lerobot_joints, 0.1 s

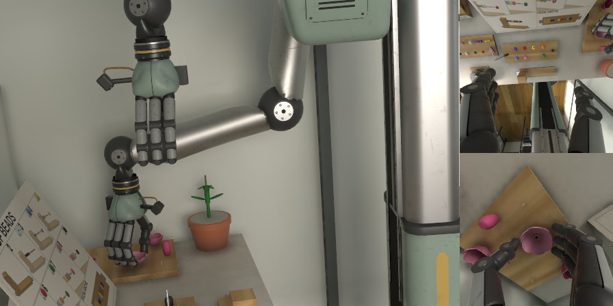R joints 5 -2 -6 79 6 -84 -64, 487 -190 42, 0 1 -100, 44 90 1, 55, tips 0 -37 145, 23 33 147, 0 36 147, -23 33 147. L joints 108 27 -115 135 -67 0 -75, 349 110 353, 0 0 -100, 0 -100 0, 126, tips 0 76 145, 23 -74 147, 0 -74 147, -23 -74 147. Torso joints 930. Base. Camera 183 1199 589, 5 -97 -23, -100 -3 -8
{"right_j1.pos": 5.1, "right_j2.pos": -1.7, "right_j3.pos": -5.6, "right_j4.pos": 79.1, "right_j5.pos": 5.8, "right_j6.pos": -84.4, "right_j7.pos": -64.1, "right_grip.pos": 44, "right_thumb_x.pos": 0.0, "right_thumb_y.pos": -36.6, "right_thumb_z.pos": 144.9, "right_index_x.pos": 23.0, "right_index_y.pos": 32.9, "right_index_z.pos": 146.5, "right_middle_x.pos": 0.0, "right_middle_y.pos": 36.1, "right_middle_z.pos": 146.8, "right_ring_x.pos": -23.0, "right_ring_y.pos": 32.9, "right_ring_z.pos": 146.5, "left_j1.pos": 108.1, "left_j2.pos": 27.0, "left_j3.pos": -114.8, "left_j4.pos": 135.2, "left_j5.pos": -67.3, "left_j6.pos": 0.2, "left_j7.pos": -75.3, "left_grip.pos": 100, "left_thumb_x.pos": 0.0, "left_thumb_y.pos": 75.8, "left_thumb_z.pos": 144.9, "left_index_x.pos": 23.0, "left_index_y.pos": -74.1, "left_index_z.pos": 146.5, "left_middle_x.pos": 0.0, "left_middle_y.pos": -74.1, "left_middle_z.pos": 146.5, "left_ring_x.pos": -23.0, "left_ring_y.pos": -74.1, "left_ring_z.pos": 146.5, "t1.pos": 930.3, "forward.pos": 0.0, "left.pos": 0.0, "turn_left.pos": 0.0}

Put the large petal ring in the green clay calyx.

{"right_j1.pos": 5.0, "right_j2.pos": -1.7, "right_j3.pos": -5.7, "right_j4.pos": 80.1, "right_j5.pos": 5.8, "right_j6.pos": -85.2, "right_j7.pos": -64.0, "right_grip.pos": 32, "right_thumb_x.pos": 0.0, "right_thumb_y.pos": -33.1, "right_thumb_z.pos": 144.9, "right_index_x.pos": 23.0, "right_index_y.pos": 32.7, "right_index_z.pos": 146.5, "right_middle_x.pos": 0.0, "right_middle_y.pos": 31.9, "right_middle_z.pos": 146.8, "right_ring_x.pos": -23.0, "right_ring_y.pos": 32.7, "right_ring_z.pos": 146.5, "left_j1.pos": 108.1, "left_j2.pos": 27.0, "left_j3.pos": -114.8, "left_j4.pos": 135.2, "left_j5.pos": -67.3, "left_j6.pos": 0.2, "left_j7.pos": -75.3, "left_grip.pos": 100, "left_thumb_x.pos": 0.0, "left_thumb_y.pos": 75.8, "left_thumb_z.pos": 144.9, "left_index_x.pos": 23.0, "left_index_y.pos": -74.1, "left_index_z.pos": 146.5, "left_middle_x.pos": 0.0, "left_middle_y.pos": -74.1, "left_middle_z.pos": 146.5, "left_ring_x.pos": -23.0, "left_ring_y.pos": -74.1, "left_ring_z.pos": 146.5, "t1.pos": 930.3, "forward.pos": 0.0, "left.pos": 0.0, "turn_left.pos": 0.0}
